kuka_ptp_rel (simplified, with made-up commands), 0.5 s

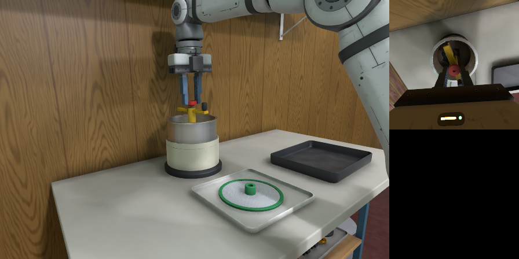R joints 5 21 68 0 92 -168, 600 -52 199, -1 0 -100, -29 -96 0, 29. Torso joints 240. Camera 136 413 262, 68 -70 -22, -72 -69 -3

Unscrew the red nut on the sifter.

PTP_REL {A1 -0.10, A2 0.03, A3 -0.08, A4 -0.26, A5 0.14, A6 30.58}
GRIP(43.7)
